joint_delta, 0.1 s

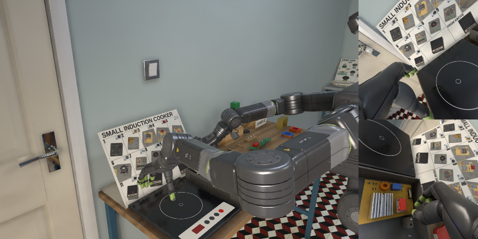R joints 79 4 -91 69 63 -50 14, 546 122 69, 8 -9 -99, 56 83 -3, 0, tips 15 36 124, 16 58 125, 7 44 74, -10 40 66, -21 39 59. L joints 54 87 -60 104 72 -47 24, 453 471 134, 0 0 -100, -100 -1 0, 96, tips 15 12 123, 21 -106 124, 4 -106 125, -13 -107 122, -28 -104 102. Torso joints 286. Base. Camera -135 940 627, 69 -65 -32, -69 -72 -2

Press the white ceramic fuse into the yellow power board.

R496505506492551531364501t500500500i500500500m500500499r500500500l501500500
